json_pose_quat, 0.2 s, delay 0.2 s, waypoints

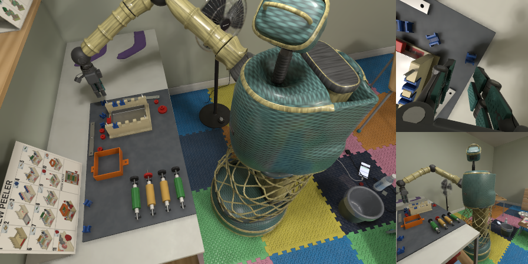R 818 -479 123, -2 1 -100, 18 -98 -1, 35. Base. Camera 434 568 1012, -9 -58 -81, -98 20 -4
{"arm": {"position": [0.818, -0.479, 0.123], "rotation": [0.006, -0.996, -0.089, 0.009], "gripper": 0.035}, "base": [0.000, 0.000, 0.000]}

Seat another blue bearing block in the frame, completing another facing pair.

{"arm": {"position": [0.836, -0.492, 0.065], "rotation": [0.006, -0.994, -0.113, 0.003]}, "base": [0.000, 0.000, 0.001]}
